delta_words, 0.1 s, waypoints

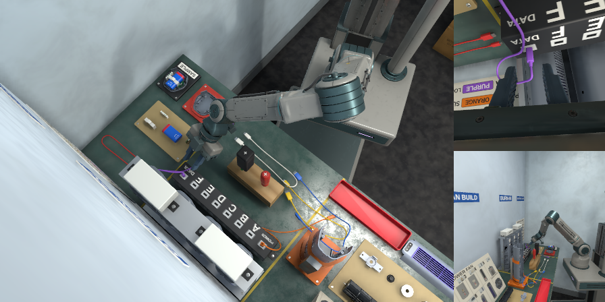R -176 1198 401, -51 75 -42, 61 -3 -79, 32. Camera 1351, -5 94 34, 100 5 0

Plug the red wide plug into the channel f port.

R left 17 up 1 away 8 tipnear 7 cw 6 tipright 9
